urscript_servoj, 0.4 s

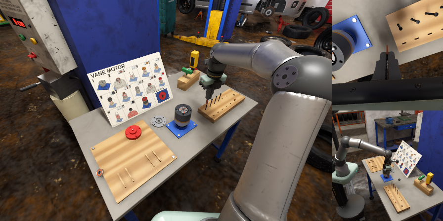R joints 29 34 38 85 -21 69 -12, 602 -37 160, 0 0 -100, 41 -91 0, 2. Torso joints 489. Base. Head 2 45. Camera 13 153 645, 70 3 -71, 4 -100 0
servoj([0.5056, 0.5903, 0.6559, 1.4772, -0.3727, 1.2007, -0.2141])
rq_move(250)
set_torso([0.489])
set_base([0.000, 0.000, 0.0000])
set_head([0.0379, 0.7884])

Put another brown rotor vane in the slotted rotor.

servoj([0.5283, 0.4970, 0.8370, 1.6044, -0.3880, 1.2199, -0.5463])
rq_move(255)
set_base([0.000, 0.000, 0.0005])
set_head([0.0353, 0.7889])
